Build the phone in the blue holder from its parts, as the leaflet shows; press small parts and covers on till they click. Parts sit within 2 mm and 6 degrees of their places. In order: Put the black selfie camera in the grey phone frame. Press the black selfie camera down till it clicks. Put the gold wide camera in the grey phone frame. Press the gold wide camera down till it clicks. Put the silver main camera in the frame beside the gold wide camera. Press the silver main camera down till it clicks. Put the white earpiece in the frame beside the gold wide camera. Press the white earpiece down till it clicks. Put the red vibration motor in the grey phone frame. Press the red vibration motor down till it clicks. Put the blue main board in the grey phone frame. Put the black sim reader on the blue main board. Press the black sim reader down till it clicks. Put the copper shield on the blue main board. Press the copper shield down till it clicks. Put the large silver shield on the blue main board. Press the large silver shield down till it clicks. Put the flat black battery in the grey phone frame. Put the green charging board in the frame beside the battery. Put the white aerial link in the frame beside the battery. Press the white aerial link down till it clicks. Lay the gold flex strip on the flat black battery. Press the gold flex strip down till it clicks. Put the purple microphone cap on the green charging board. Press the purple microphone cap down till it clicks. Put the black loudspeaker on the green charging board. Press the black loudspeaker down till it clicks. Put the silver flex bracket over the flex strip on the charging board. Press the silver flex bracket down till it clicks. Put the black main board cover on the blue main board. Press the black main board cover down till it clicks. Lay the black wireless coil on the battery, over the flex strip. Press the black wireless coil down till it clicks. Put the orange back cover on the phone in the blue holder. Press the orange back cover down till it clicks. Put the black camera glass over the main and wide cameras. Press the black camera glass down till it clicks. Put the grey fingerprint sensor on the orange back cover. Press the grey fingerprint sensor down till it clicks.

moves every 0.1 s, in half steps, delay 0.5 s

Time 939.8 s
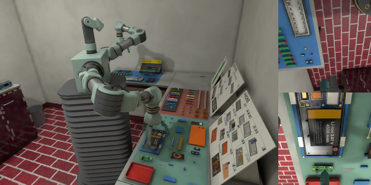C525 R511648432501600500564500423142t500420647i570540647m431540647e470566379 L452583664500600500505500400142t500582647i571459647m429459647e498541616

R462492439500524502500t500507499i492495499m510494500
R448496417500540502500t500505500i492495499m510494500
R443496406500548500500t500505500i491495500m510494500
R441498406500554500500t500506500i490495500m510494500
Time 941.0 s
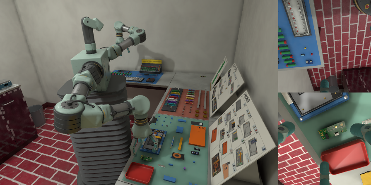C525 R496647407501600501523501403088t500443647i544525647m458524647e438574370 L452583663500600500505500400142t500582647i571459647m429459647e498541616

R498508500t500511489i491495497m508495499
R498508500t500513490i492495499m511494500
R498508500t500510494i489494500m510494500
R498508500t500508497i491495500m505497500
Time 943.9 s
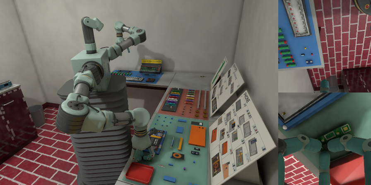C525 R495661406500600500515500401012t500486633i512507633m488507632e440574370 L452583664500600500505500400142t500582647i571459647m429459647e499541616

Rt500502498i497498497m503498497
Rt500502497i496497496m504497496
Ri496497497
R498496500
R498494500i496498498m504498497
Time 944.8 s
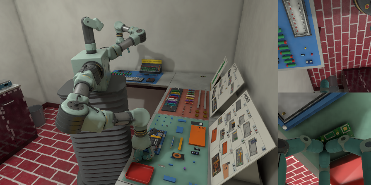C525 R495661406500600500515500401006t500489633i510505632m490505633e440574370 L452583664500600500505500400142t500582647i571459647m429459647e499541616

R500492500
hold
hold
hold
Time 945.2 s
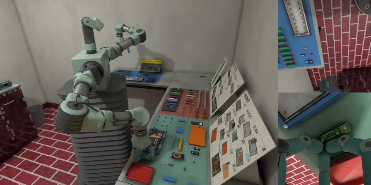C525 R495660406500600500515500401006t500489633i510505632m490505633e440574370 L452583664500600500505500400142t500582647i571459647m429459647e499541616

R498482502
R499468508
R506460534500500498500
R514466561502498498500
R522478587502496496500
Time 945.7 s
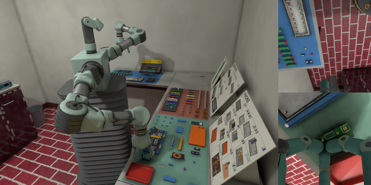C525 R495659406500600500515500401006t500489633i510505632m490505633e439574370 L452583664500600500505500400142t500582647i571459647m429459647e499541616

R522494591
R517512569
R509524539
R501520516
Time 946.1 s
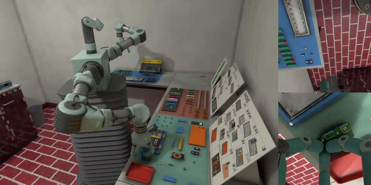C525 R495655407500600500514500401006t500489633i510505632m490505633e439574370 L452583664500600500505500400142t500582647i571459647m429459647e499541616

hold
hold
hold
hold
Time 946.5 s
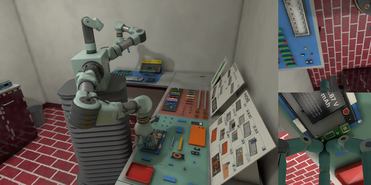C525 R499653421502600501516500401006t500489633i510505632m490505633e452572372 L452583664500600500505500400142t500582647i571459647m429459647e499541616

R498502498502498500500
R498508498502498498500
R496510498
R496508500
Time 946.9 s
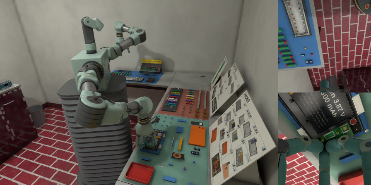C525 R499656423502600501516501401006t500489633i510505632m490505633e455572373 L452583664500600500505500400142t500582647i571459647m429459647e498541616

Ri498499499m503498497
hold
hold
hold
R498500500
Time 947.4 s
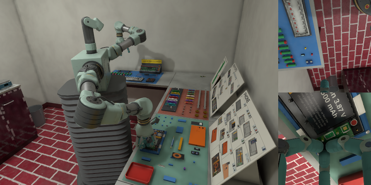C525 R499657423502600502517502401006t500489633i510505632m490505633e455573373 L452583664500600500505500400142t500582647i571459647m429459647e498541616

hold
R500502500
hold
Rm502498498
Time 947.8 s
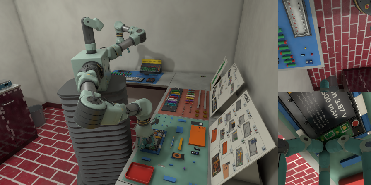C525 R499658423502600502517502401006t500489633i510505633m490505632e455573373 L452583664500600500505500400142t500582647i571459647m429459647e498541616

Rt500501500i499500500m501499500
R498498500t500499500i501500500m499500500
Rt500498500i502501500m498501500
Rt500497500
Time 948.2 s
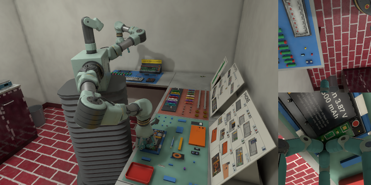C525 R499658423502600502517502401006t500489633i510505633m490505632e455573373 L452583664500600500505500400142t500582647i571459647m429459647e498541616

hold
Ri501501500
Rm500501500
hold
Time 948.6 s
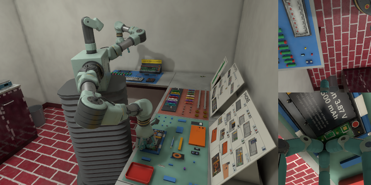C525 R500659423502600502517502401007t500489633i510505633m490505632e455573373 L452583664500600500505500400142t500582647i571459647m429459647e498541616

hold
R498484500i501501500m499501500
R504472502
R527462508
R553464514
R582474522498500502500
R602486527
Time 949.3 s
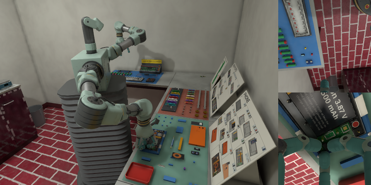C525 R499659423502600502517502401012t500486633i512507633m488507632e455573373 L452583664500600500505500400142t500582647i571459647m429459647e498541616

R615492532498500502500
R615496532498500502500
R604498529
R588502524
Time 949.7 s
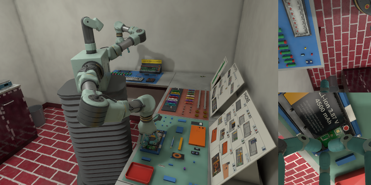C525 R505653424502600502517502401013t500486633i513507633m487507632e457571374 L452583664500600500505500400142t500582647i571459647m429459647e498541616

R561508516
R535514510
R514512503
hold
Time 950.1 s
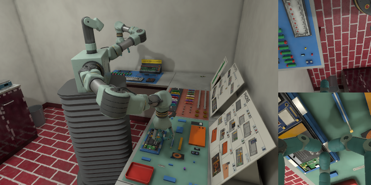C525 R524652429500600501517501401013t500486633i513507633m487507632e475569381 L452583664500600500505500400142t500582647i571459647m429459647e499541616

R500500500500500500500
hold
hold
R498508498
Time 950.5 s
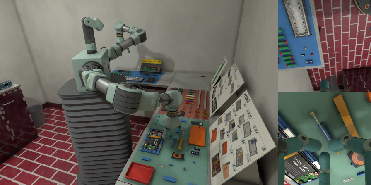C525 R535654432500600500517500401013t500486633i513507633m487507632e485570388 L452583664500600500505500400142t500582647i571459647m429459647e498541616

R498518498
R498526498
R498524500
R498518500
R498512500
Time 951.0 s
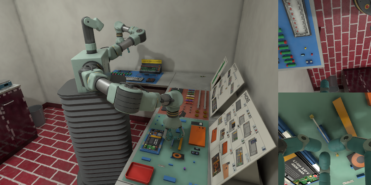C525 R535655432500600500517500401013t500486633i513507633m487507632e486570388 L452583664500600500505500400142t500582647i571459647m429459647e498541616

hold
R500500500
hold
hold
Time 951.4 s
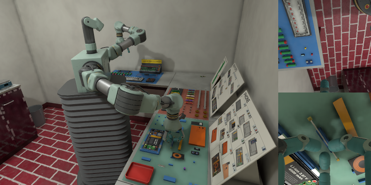C525 R535659432500600500517500401013t500486633i513507633m487507632e486572389 L452583664500600500505500400142t500582647i571459647m429459647e498541616

hold
Rt500505500i496498500m503498500
Rm504497500
Rt500505500i496497500
Rt500505500i496497500m504497500
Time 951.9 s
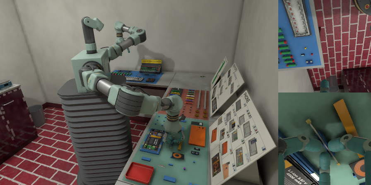C525 R535661432500600500517500401013t500486633i513507633m487507632e487573389 L452583664500600500505500400142t500582647i571459647m429459647e498541616

Rt500505500i496497500m504498500
Rt500502500i498499500m505498500
Rt500502498i498499498m501499499
Ri497498497m501499498
hold
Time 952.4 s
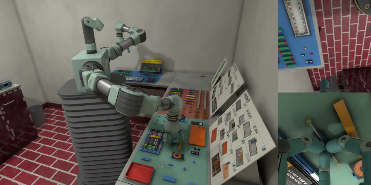C525 R535661432500600500517500401005t500491633i509506633m490505633e487573389 L452583664500600500505500400142t500582647i571459647m429459647e498541616

R498496500
hold
R498492500
R498490500
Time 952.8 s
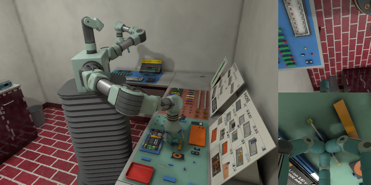C525 R535660432500600500517500401001t500493634i508505634m493504633e487573389 L452583664500600500505500400142t500582647i571459647m429459647e498541616

R498488500
R498490500
hold
hold
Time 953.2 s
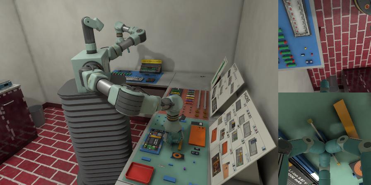C525 R535660432500600500517500401001t500492633i508505633m493504633e487573389 L452583664500600500505500400142t500582647i571459647m429459647e498541616

hold
R498484500
R492472501
R474462504
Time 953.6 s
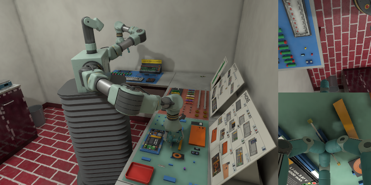C525 R535659432500600500517500401001t500492633i508505633m493504633e487572389 L452583664500600500505500400142t500582647i571459647m429459647e498541616

R448462508500500498500
R419472512500498498500
R397484515
R387494518500498498500e454498471 Le502504498
R387498520
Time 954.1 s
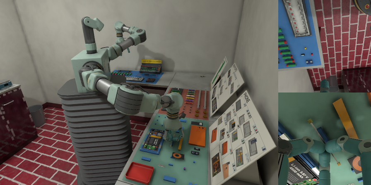C525 R535656432500600500517500401001t500492633i508505633m493504633e486571388 L452583664500600500505500400142t500582647i571459647m429459647e498541616

R395502519500498498500
R411504516
R439514510
R468520504
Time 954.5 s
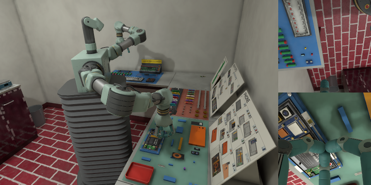C525 R522652434501600500518500402001t500492633i508505633m493504632e479570384 L452583664500600500505500400142t500582647i571459647m429459647e498541616

R488518501
R496510500
hold
hold
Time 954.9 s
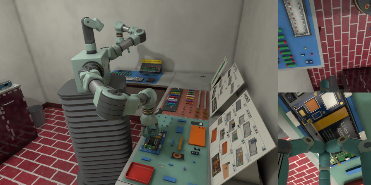C525 R506653437503600500519500402001t500492633i508505633m493504632e472570379 L452583664500600500505500400142t500582647i571459647m429459647e498541616

hold
R498504500498498500500
R498508500496498498500
R498510500
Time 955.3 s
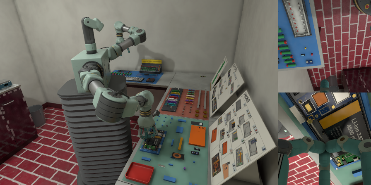C525 R502656438502600500519500402001t500492633i508505633m493504632e471572379 L452583664500600500505500400142t500582647i571459647m429459647e498541616

R498506500496500498500
R498502500
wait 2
R498500498500500498500
R498502498500500496500
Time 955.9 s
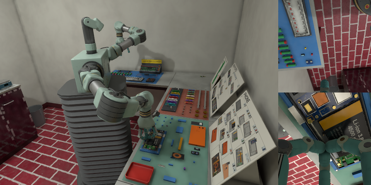C525 R502657438503600499520498402001t500492633i508505633m493504632e472573380 L452583664500600500505500400142t500582647i571459647m429459647e498541616

hold
R498502500
hold
Rt500501499
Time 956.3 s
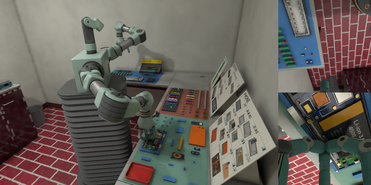C525 R502658438503600497519497402001t500492633i508505633m493504632e473573380 L452583664500600500505500400142t500582647i571459647m429459647e498541616

Rt500501500i499499500
Rt500499500i501500500m499500500
Rt500497500i502501500m498501500
Rt500496500i504502500m497502500
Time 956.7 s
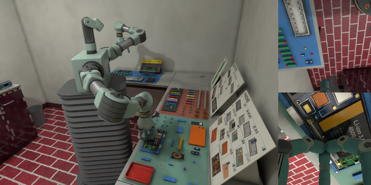C525 R502658438504600497519497402001t500493633i509505633m493504632e473573380 L452583664500600500505500400142t500582647i571459647m429459647e498541616

Rt500496500m497502500
Ri504502501
hold
Ri503502501
hold
Ri503502502
hold
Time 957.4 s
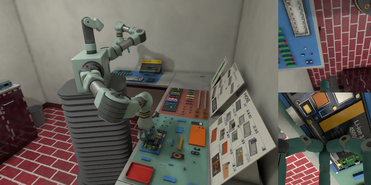C525 R502658438504600497519497402009t500488633i511506632m490506632e473573380 L452583664500600500505500400142t500582647i571459647m429459647e498541616

Ri502501502
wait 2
R498492498
R498486500t500505499i497498500m504498500
R500486500502490502500i495497499
R502490502502482504500t500505500i494497499m504497500
R502494502505474508500t500505500i495497499m504497500
R502498504505472508500i495497500m504497500
R500502502i495497500
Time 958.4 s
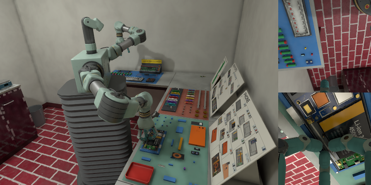C525 R502658438504600497519496402011t500487633i513508633m489506633e473573380 L452583664500600500505500400142t500582647i571459647m429459647e498541616

R500508502502490502500t500503498i497498498m504498497
R498512500t500504497i496497496m505497496
R498514500t500505497
R498516498
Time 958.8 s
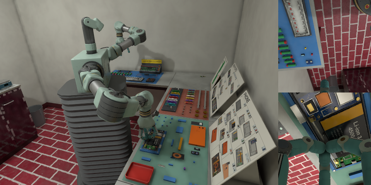C525 R503657438503600499527498404001t500493633i508505633m493504633e472572380 L452583664500600500505500400142t500582647i571459647m429459647e498541616

R498518498i495497496m506496496
R498520498t500506497i492495495m509494495
R498518498t500507496i491494494m509494494
R498518498
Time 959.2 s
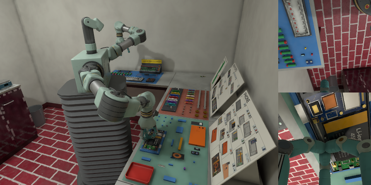C525 R503658438500600501536501407000t500494633i507504634m494504634e473572380 L452583664500600500505500400142t500582647i571459647m429459647e498541616

hold
R498508498
R496500498
R496492498
